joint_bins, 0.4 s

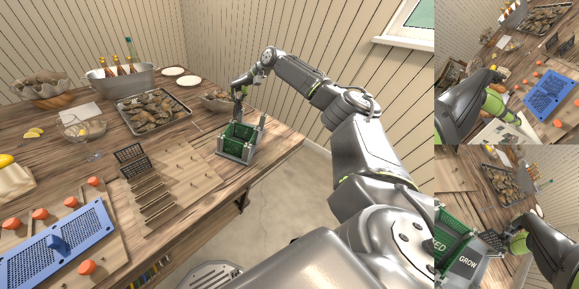R joints 88 52 -76 59 98 -63 -41, 636 -389 185, 13 -11 -99, 76 65 3, 0, tips 14 39 124, 24 53 125, 6 52 125, -10 43 56, -22 42 51. L joints 112 93 -71 118 -87 93 -154, 354 413 324, 1 -1 -100, -100 0 -1, 96, tips 15 12 123, 21 -106 124, 4 -106 125, -13 -107 122, -28 -104 102. Torso joints 334. Base. Camera 95 -34 545, 64 -30 -71, -42 -91 0

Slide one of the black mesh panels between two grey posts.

117 129 122 128 134 143 126 0 128 128 128 128 128 128 128 128 128 128 128 128 128 128 128 128 128 128 128 128 128 128 255 128 128 128 128 128 128 128 128 128 128 128 128 128 128 128 128 128 128 128
